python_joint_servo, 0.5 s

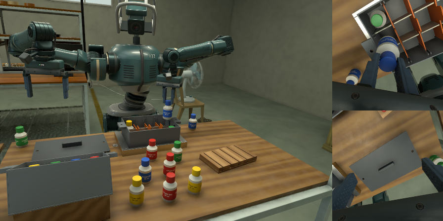R joints 144 74 -128 104 -74 102 -137, 388 -412 275, 0 -1 -100, -29 -96 1, 110. L joints 117 32 -103 125 -70 79 48, 320 83 203, 0 1 -100, -65 -76 0, 27. Torso joints 409. Base. Camera 1243 -318 492, -87 37 -32, 37 93 6
right.servo_j([2.520, 1.296, -2.232, 1.810, -1.294, 1.779, -2.390])
right.gripper.move(0.110)
left.servo_j([2.046, 0.558, -1.806, 2.189, -1.221, 1.373, 0.845])
left.gripper.move(0.027)
torso.move(0.409)
base.move(0.000, 0.000, 0.000)

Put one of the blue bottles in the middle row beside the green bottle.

left.servo_j([1.967, 0.532, -1.909, 2.217, -1.365, 1.275, 0.893])
left.gripper.move(0.021)
